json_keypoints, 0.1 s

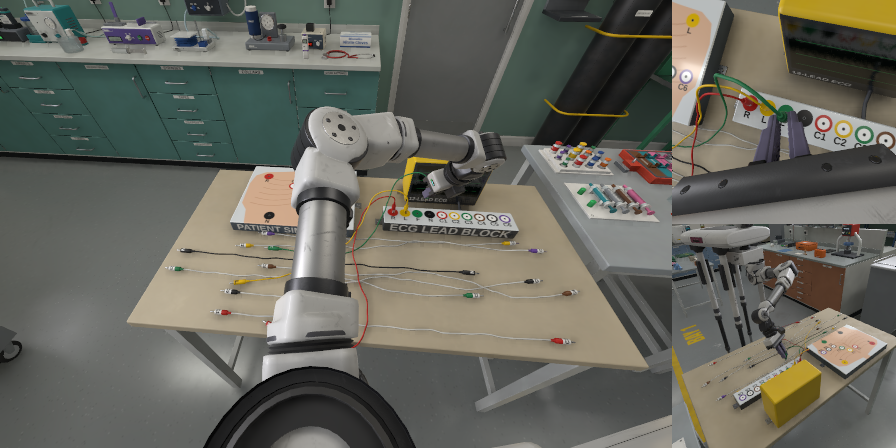R 760 -405 961, 48 7 -87, 17 -99 1, 11. Base. Camera 247 -17 1468, 66 -15 -74, -22 -98 0
{"arm": {"points": [702.6, -413.3, 1065.8, 757.9, -389.2, 960.9, 763.1, -420.0, 961.2]}, "base": [0.0, 0.0, 0.000]}

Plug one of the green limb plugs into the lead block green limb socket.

{"arm": {"points": [701.6, -404.2, 1022.5, 766.9, -389.1, 922.5, 768.9, -409.2, 922.7]}}
